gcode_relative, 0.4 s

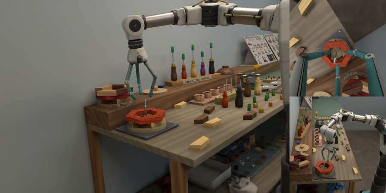R 607 7 171, 4 -12 -99, 96 29 0, 59, tips 0 -36 199, 31 18 199, -30 18 199. Base. Camera -88 833 403, 62 -75 -22, -78 -62 -7

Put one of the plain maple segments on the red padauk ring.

G91 G1 X-97.5 Y5.3 Z-43.0 A3.2 B0.9 C-6.9 S58.7
M100 (middle) -1.1 0.7 0.3
